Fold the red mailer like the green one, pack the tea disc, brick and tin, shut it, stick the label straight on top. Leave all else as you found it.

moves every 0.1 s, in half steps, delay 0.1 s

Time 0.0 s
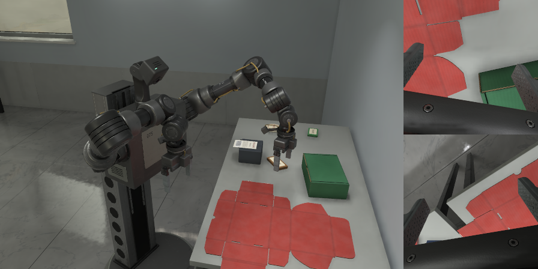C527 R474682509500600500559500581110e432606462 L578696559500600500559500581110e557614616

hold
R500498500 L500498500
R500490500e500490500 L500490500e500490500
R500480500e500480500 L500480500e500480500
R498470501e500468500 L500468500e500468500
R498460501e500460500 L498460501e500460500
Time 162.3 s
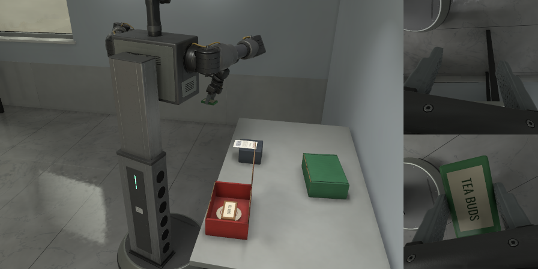C527 R506701743468593520553500585055e559605683 L444689749518598489552500586066e376601773

B438500501
B434500501
B432500500
B429500500
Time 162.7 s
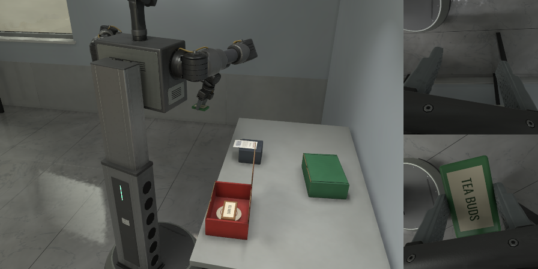C527 R491701720468593520553500585055e544605660 L429689726518598489552500586066e361601750

B429500500
B430500501
B431500500
B436500500
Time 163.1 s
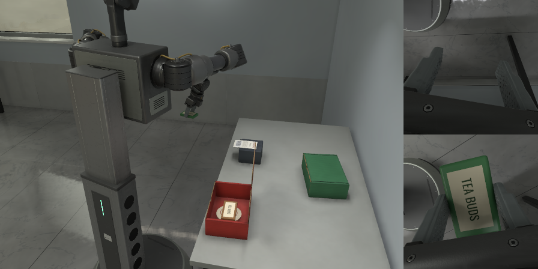C527 R475701694468593520553500585055e529605635 L413689700518598489552500586066e345601724

B440500500
B446500500
B452500500
B460500500
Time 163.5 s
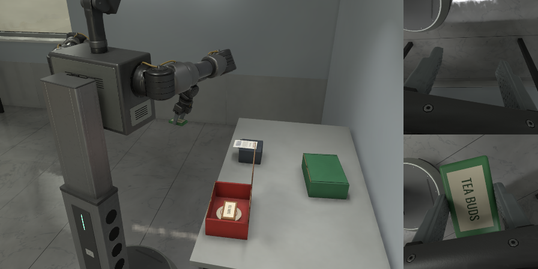C527 R463700675468593520553500585055e519605619 L401688681518598490552500586066e335601708

B468500501
B477500500
B487500500
B495500499
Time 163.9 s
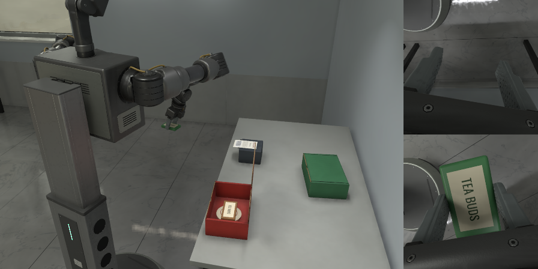C527 R455700663468593520553500585055e511605607 L393688669518598490551500586066e327601696

B500500494
B501500485
B500500475
L503498496 B500500467
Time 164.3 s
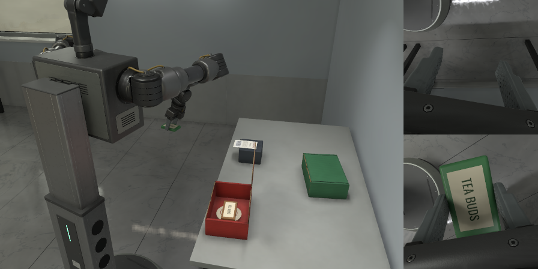C527 R456701662468593520554500584055e511605604 L395689669518598489553500585066e329601696

R502498495 B500500460
B500500453
B500500446
R502500499 B500500440
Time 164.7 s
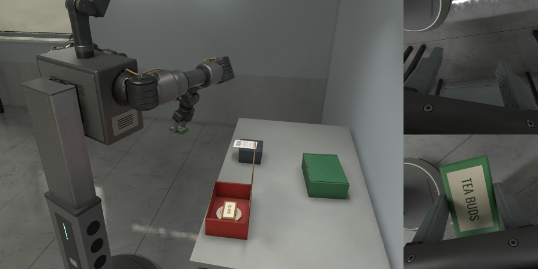C527 R468701653471593524563500578055e516605590 L408689666516598487562500578066e345601702

B500500434
L501498497 B500500428
L503498496 B500500425
R501500497500502500500 B500500421
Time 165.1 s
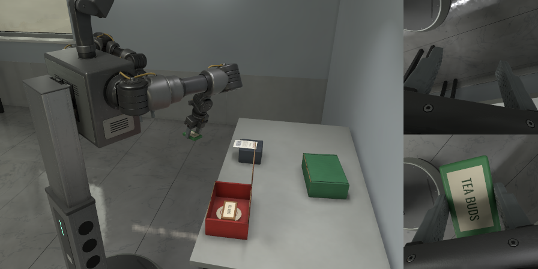C527 R486701635476593529577500564055e521605564 L430689660514598484576500565066e375601707

B500500418
B500500416
B500500416
B500500414
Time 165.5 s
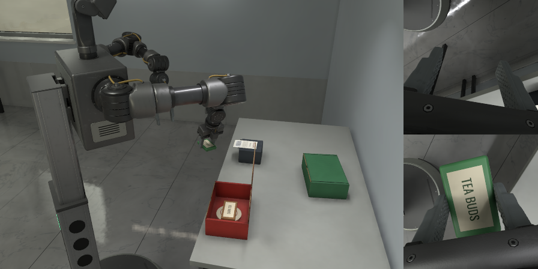C527 R505701605484593534591500540055e519605523 L457689645509598481591500542066e422601703

B500500416
B501500418
R500498500 B501500421
B500500424
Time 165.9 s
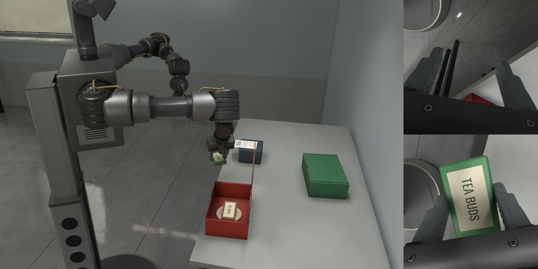C527 R514701578492593537598500520055e511605499 L476689627505598480598500522066e449601693

B500500430
B500500435
B500500440
R499500503 B500500446
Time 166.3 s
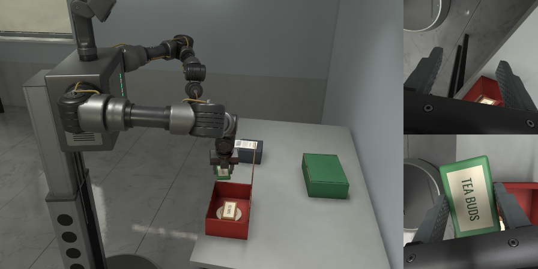C527 R516701550500593538600500499055e497605473 L490689606500598479600500501066e478601677

L499500503 B500500454
B500500461
B500500470
B500500478
